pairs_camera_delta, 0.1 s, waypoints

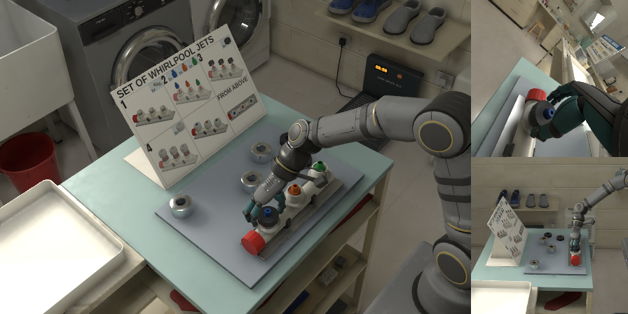R 73 135 1149, 6 71 71, -89 36 -28, 56, tips 13 5 105, 17 74 106, 3 74 106. Base. Camera 1849, -6 -71 -70

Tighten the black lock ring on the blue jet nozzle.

position x=+4 y=+0 z=+2 rotation rx=-2.6 ry=-26.8 rz=-26.8 grip=-1 thumb thumb_x=+0 thumb_y=-1 thumb_z=+0 index index_x=+1 index_y=+0 index_z=+0 middle middle_x=+0 middle_y=-1 middle_z=+0 | base forward=+0 left=-1 turn_left=+0.1
